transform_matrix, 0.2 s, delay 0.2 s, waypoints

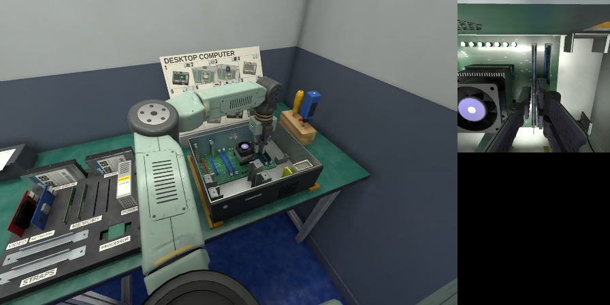R 696 -339 15, 0 0 -100, 1 -100 0, 8. Base. Camera 233 -30 513, 67 -26 -69, -36 -93 0
matrix: 1.000 0.006 0.003 0.696 0.006 -1.000 -0.001 -0.339 0.003 0.001 -1.000 0.015; gripper: 0.008
base: 0.000 0.000 0.000

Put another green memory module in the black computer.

matrix: 1.000 0.004 0.001 0.696 0.004 -1.000 0.001 -0.328 0.001 -0.001 -1.000 0.061; gripper: 0.018
